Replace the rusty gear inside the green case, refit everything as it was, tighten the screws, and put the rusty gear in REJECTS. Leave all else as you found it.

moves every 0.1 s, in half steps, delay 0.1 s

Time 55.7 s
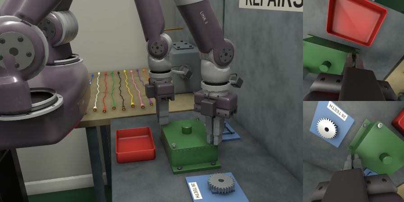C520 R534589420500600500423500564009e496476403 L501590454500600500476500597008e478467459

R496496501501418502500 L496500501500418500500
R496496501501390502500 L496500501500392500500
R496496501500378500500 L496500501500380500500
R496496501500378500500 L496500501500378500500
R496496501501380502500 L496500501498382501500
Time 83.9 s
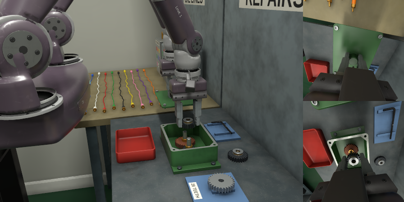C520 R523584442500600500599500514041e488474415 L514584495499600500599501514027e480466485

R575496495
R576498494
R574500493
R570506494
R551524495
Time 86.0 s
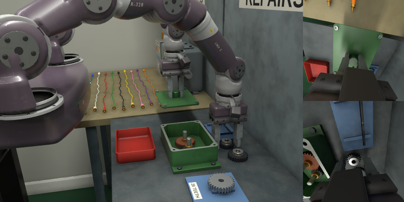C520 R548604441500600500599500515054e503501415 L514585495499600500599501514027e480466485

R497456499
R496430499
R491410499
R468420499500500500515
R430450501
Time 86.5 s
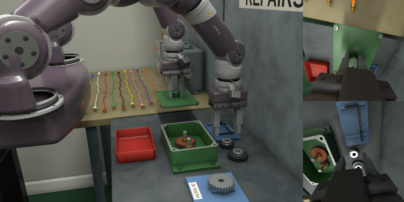C520 R547589442500600500599500515054e498486413 L514585495499600500599501514027e480466485

R405480502
R395492503
R403508503
R418530502
R442550499
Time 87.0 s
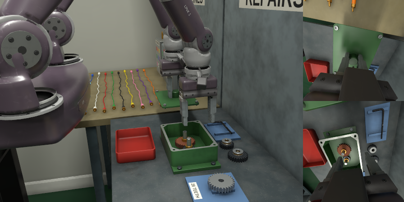C520 R523586442501600500599499514069e487475416 L514585495499600500599501514027e480466485

R472564499
R493558498
R499540498
R497522497
R497508497
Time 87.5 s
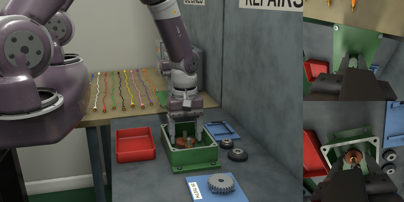C520 R518600443500600500599500514069e489484419 L514585495499600500599501514027e480466485

hold
hold
R499500498500500500460
R497500499500500500460
R497500499500500500460
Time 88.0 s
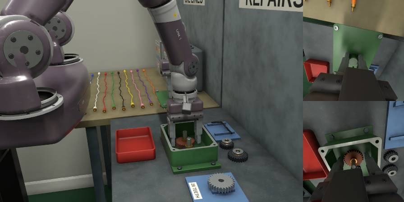C520 R518601443500600500599500514059e489484419 L514585495499600500599501514027e480466485

R497500499500500500490
R497500499500500500490
R497500499500500500490
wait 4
R497484499
R497464499
R499442498
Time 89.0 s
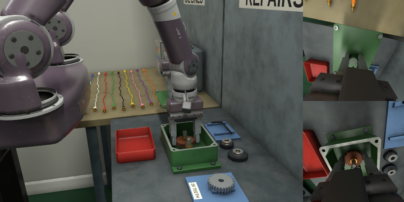C520 R518598443500600500599500514059e488482419 L514585495499600500599501514027e480466485

R496432495
R481436483
R467450467500500500500
R457470456
R448488449
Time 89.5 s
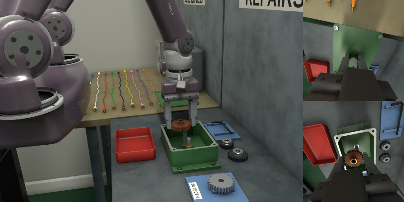C520 R512584437500600500599500514059e482469412 L514585495499600500599501514027e480466485

R445498447
R445500445
R445498445
R445498445
R445502447
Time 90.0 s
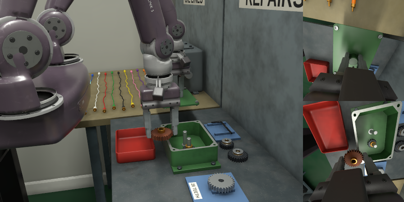C520 R498584422500600500599500514059e476463406 L514585495499600500599501514027e480466485

R448508450
R462526465
R478546480
R491558493
R497558497e524554515 Le502500499
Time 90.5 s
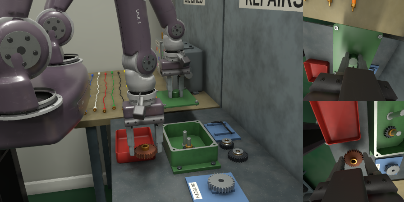C520 R490594414500600499599500514059e479469407 L514585495499600500599501514027e480466485

R499548498e513548506 Le502498499
R497536499
R497524499
R497516499
Re499512496 Le502500499
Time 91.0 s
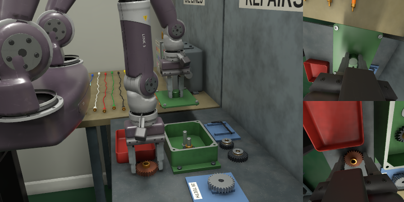C520 R490604414500600500599500514059e481478408 L514584495499600500599501514027e480466485

hold
hold
hold
R499502498502500499513
Re502504499
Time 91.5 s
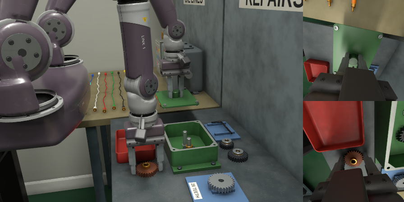C520 R490604414500600500599500514072e481478408 L514585495499600500599501514027e481466485

Re497502497
R497498499e494502496 Le502498499
R497482499
R497452499
R503426497
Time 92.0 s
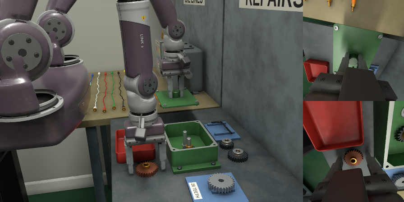C520 R490600414501600500599499514072e479474406 L514585495499600500599501514027e481466485

R510408492e456430458
R532420478498500501503e470446451
R566458459
R591486446
R599498444
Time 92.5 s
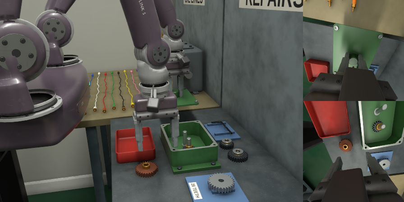C520 R503585407500600500599500515075e477464395 L514585495499600500599501514027e481466485

R601500443
R598500442
R593506444
R586518448
R562536461
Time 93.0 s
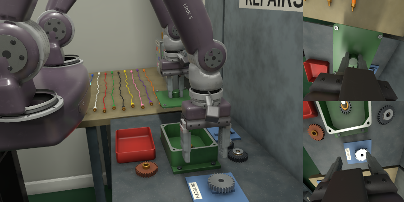C520 R529587394499600500599501515075e491472386 L514584494499600500599501514027e481466485

R531552479499500498500
R508548493
R499526498
hold
L497496499
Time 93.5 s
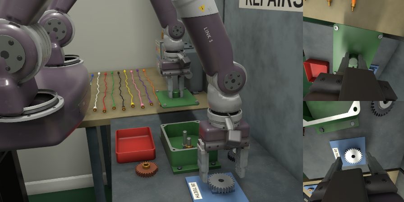C520 R533596391500600500599500515075e497479386 L514585494499600500599501514027e481466485

R497498499
hold
R497504499
R497512499
R498518501
R498518501
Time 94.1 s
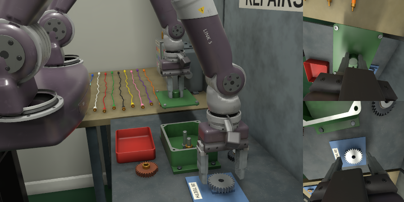C520 R533598391500600500599500515075e498481386 L514585494499600500599501514027e481466485

R497512499
R497504499
hold
hold
R497500499500500500460
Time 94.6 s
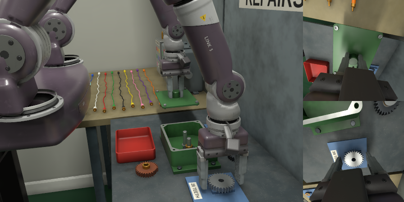C520 R533600391500600500599500515075e498482386 L514585494499600500599501514027e481466485

R497500499500500500460
R499500498500500500460
R499500498500500500490
R497500499500500500490
R497500499500500500490
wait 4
R498484501
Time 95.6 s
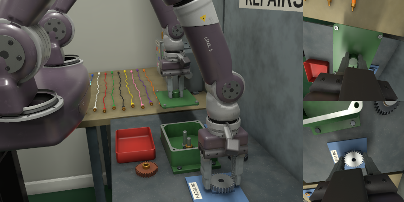C520 R533600391500600500599500515059e498483386 L514585494499600500599501514027e481466485

R498466501
R500446500
R497434503
R492438520
R486454539
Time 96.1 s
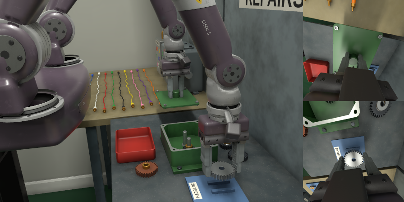C520 R533589392500600500599500515059e493473386 L514585494499600500599501514027e481466485

R484474557
R479490567
R478496569
R480496569
R480496569
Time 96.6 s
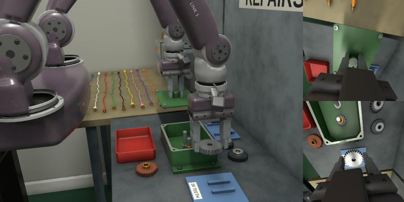C520 R528584408500600499599500515059e489471396 L514585495499600500599501514027e481466485

R478498569
R478498569
R480498569
R480498569
R480498569
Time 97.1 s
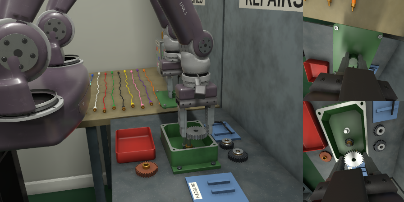C520 R522584427500600499599500515059e485472407 L514585495499600500599501514027e481466485

R479502567
R481508560
R486518539
R494524519
R498518505
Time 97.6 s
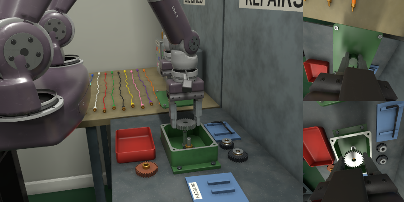C520 R517588442500600500599500515059e484476415 L514585495499600500599501514027e481466485

hold
hold
hold
hold
R499502496500498500500
R499510496500494500500
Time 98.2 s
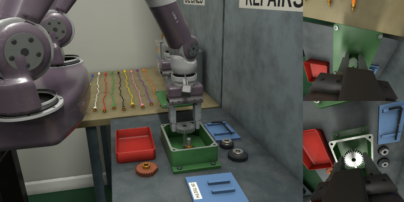C520 R518589443500600500599500515059e485477415 L514585495499600500599501514027e481466485

R499512498500494500500
R497510499499494498500
R497506499
hold
hold
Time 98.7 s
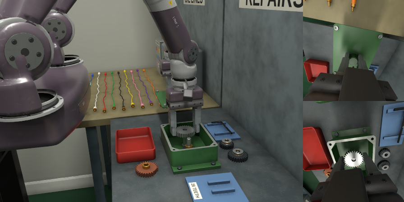C520 R518593443500600499598500519059e485479416 L514585495499600500599501514027e481466485

hold
R499510498
R499524498
R499526498
R497520499
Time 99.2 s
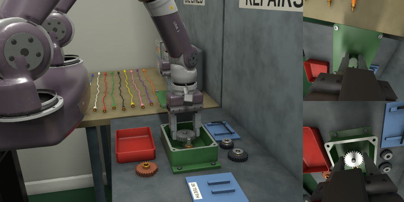C520 R518597443500600499598500519059e487483417 L514585495499600500599501514027e481466485

R497516499
R497514499
R499510498
R499508498
R497504499
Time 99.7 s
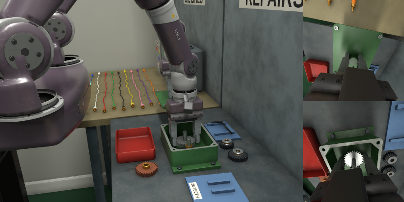C520 R518601443500600499598500519059e488486418 L514585495499600500599501514027e481466485

hold
hold
R499500498502500499510
R499500498502500499509
hold
hold
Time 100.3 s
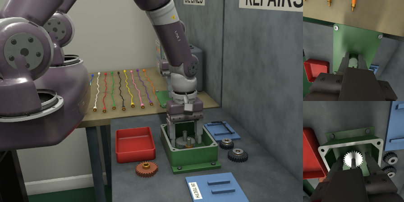C520 R518602443500600500598500519068e488486418 L514585495499600500599501514027e481466485

R497484497
R497460497
R494438494
R488420489500502500500
R471430472499502503466
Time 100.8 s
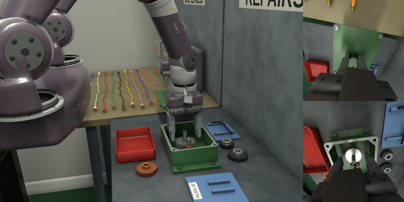C520 R517592442501600500598499519068e484477415 L514585495499600500599501514027e481466485

R448462449499502503500
R432488433
R426496429500504500500
R428500428
R425500427
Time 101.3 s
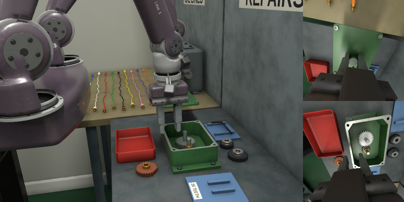C520 R502585427501600500599499516034e475466405 L514585495499600500599501514027e481466485

R435512436499502503500
R448536450
R468552469498502501500
R485556486500502500500
R494542496
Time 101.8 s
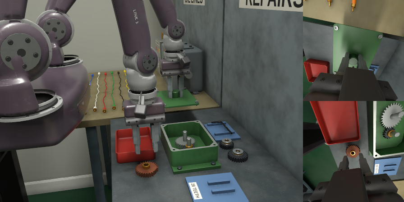C520 R490593414500600500599500515034e476470404 L514585494499600500599501514027e481466485

R497520497
hold
R497498499
hold
hold
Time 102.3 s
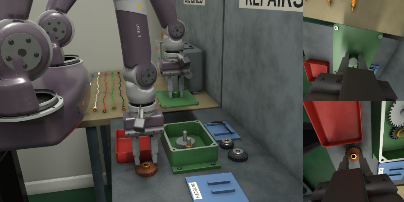C520 R489598414500600500599500515034e477472405 L514585494499600500599501514027e481466485

R499506498
R499514496
R497514497
R497512499
R497508499
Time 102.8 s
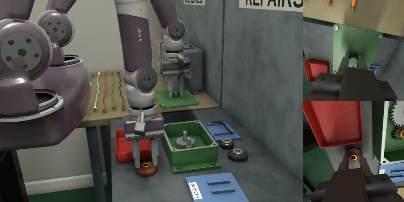C520 R490600414500600500599500515034e479475406 L514585495499600500599501514027e481466485

hold
R499500498
R499500498500500500466
hold
hold
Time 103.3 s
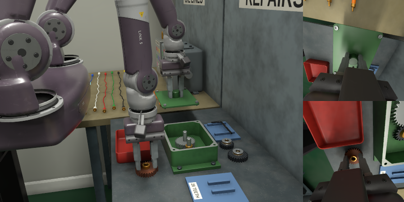C520 R490601414500600500599500515019e479476406 L514585495499600500599501514027e481466485

R497500499
hold
hold
R497482499
R497464499
R497444499
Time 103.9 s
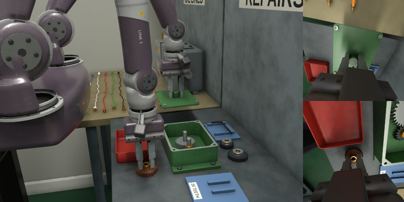C520 R490599414500600500599500515019e477472405 L514585495499600500599501514027e481466485

R501434502
R516440516
R532454529498500501500
R545474543
R552492550
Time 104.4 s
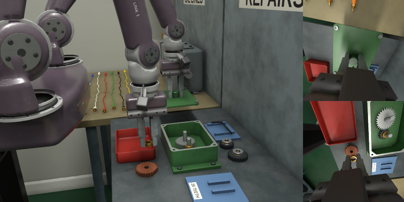C520 R494585419500600499599500515019e473464403 L514585494499600500599501514027e481466485

R553498553
R553498553
R552498551
R552498551
R552502550
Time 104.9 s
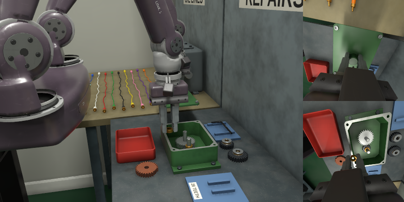C520 R509584433499600499599501515019e480470411 L514585495499600500599501514027e481466485

R548508545
R532518529
R514526514
R503520503
hold
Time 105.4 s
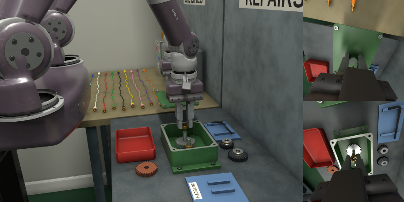C520 R517589442499600499599501515019e485477415 L514585495499600500599501514027e481466485

hold
hold
hold
R498504501
R498510501
R499512498
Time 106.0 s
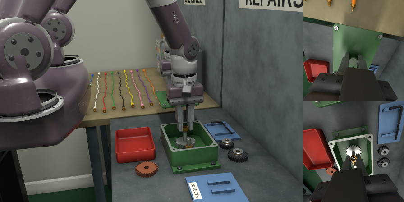C520 R518590443500600500599500515019e485478416 L514585495499600500599501514027e481466485

R499512496
R497512497
R499508498
hold
hold
R499514498
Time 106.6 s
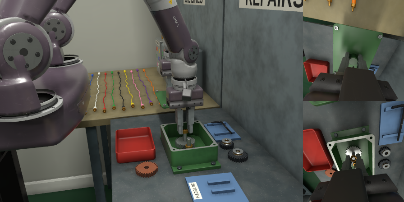C520 R518592443500600500599500515019e486479416 L514585494499600500599501514027e481466485

R497524499
R497530499
R499524498
R497514499
R497510499
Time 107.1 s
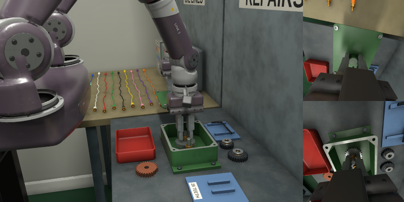C520 R518598442499600499599501515019e487483417 L514585495499600500599501514027e481466485

hold
hold
hold
R499500498500500500510
R499500498500500500509
hold
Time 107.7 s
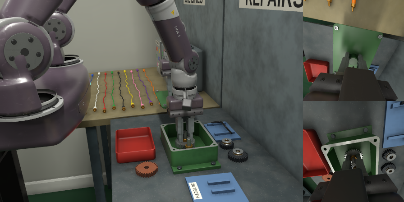C520 R518598443500600500599500515019e487484418 L514585495499600500599501514027e481466485

hold
hold
hold
hold
hold
R497484499
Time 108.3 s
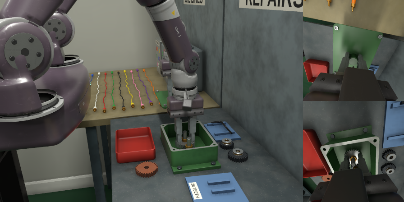C520 R518599443500600500599500515028e487484418 L514585495499600500599501514027e481466485

R497462499
R508442497502500499528
R526434495
R551446495
R576474494
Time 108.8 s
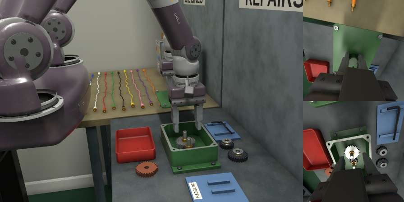C520 R522586442500600501599500515056e487476414 L514585495499600500599501514027e481466485

R591494493
R595500494
R583512494499502498500
R561536493
R537552495
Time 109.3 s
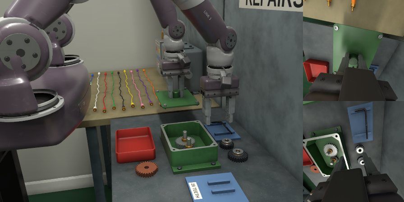C520 R545587442499600500599501514056e498489413 L514585495499600500599501514027e481466485

R514556497
R501544497
hold
R497504499
R497498499
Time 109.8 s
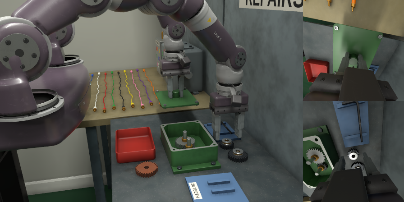C520 R548597441500600500599500514056e501496414 L514585495499600500599501514027e481466485

hold
R497506499
R497522499500498500500
R497530499
R497526497
